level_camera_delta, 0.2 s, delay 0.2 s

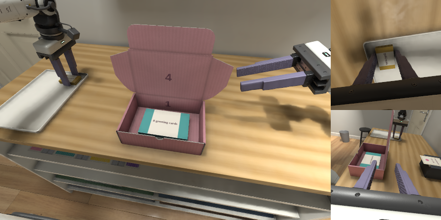R 196 226 311, -93 34 15, 16 0 99, 50. L -378 361 498, -14 99 2, -16 0 -99, 51. Base. Head 10 48. Camera 381, 0 74 67, 100 0 0

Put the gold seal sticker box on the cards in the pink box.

L500500500500500500495 B500500500 E499499
